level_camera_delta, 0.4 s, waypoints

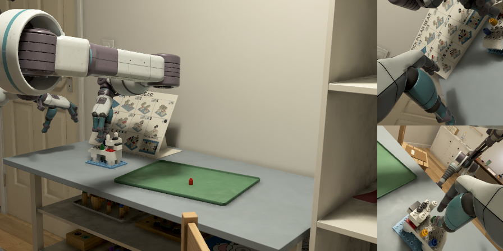R -337 450 1923, -1 100 -6, -25 -6 -97, 5, tips 22 41 153, 24 76 155, 9 55 79. L -540 426 2050, -11 88 47, -75 24 -62, 119, tips 22 14 152, 30 -130 154, 6 -130 154. Camera 567, 1 20 98, 100 -3 0

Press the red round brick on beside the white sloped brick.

R560451459502508500509t500493500i499507500m500498508 L500500500
